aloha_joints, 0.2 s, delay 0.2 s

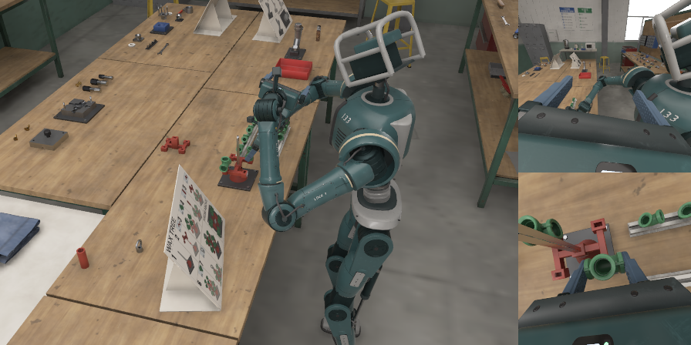R joints 53 53 -74 117 -144 75 71, 479 -222 102, 50 -4 -86, -10 -100 -1, 58. L joints 65 33 -13 117 -52 71 -25, 310 74 587, -20 -98 -7, -95 21 -22, 110. Torso joints 499. Base. Camera 206 1471 1283, 11 -79 -60, -99 -14 1
[1.133, 0.579, -0.231, 2.042, -0.915, 1.242, -0.438, 1.00, 0.920, 0.931, -1.289, 2.036, -2.514, 1.307, 1.242, 0.53, 0.499, 0.000, 0.000, 0.000]

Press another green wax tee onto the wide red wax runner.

[1.131, 0.579, -0.230, 2.043, -0.915, 1.242, -0.439, 1.00, 0.933, 0.923, -1.286, 2.030, -2.492, 1.329, 1.233, 0.44, 0.500, 0.000, 0.000, -0.001]
